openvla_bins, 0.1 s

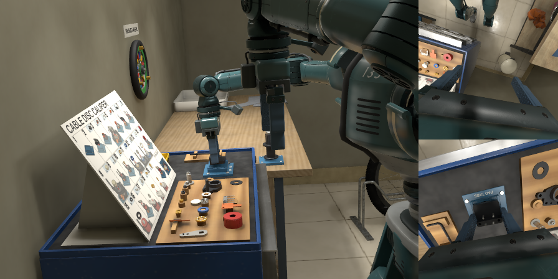R 18 50 1428, 13 97 19, -7 21 -98, 54. L 103 -12 795, 8 96 26, 1 26 -97, 110. Base. Camera 466, -8 -96 -26

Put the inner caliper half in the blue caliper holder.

128 130 129 128 128 128 101 128 128 128 128 128 128 255 128 128 128
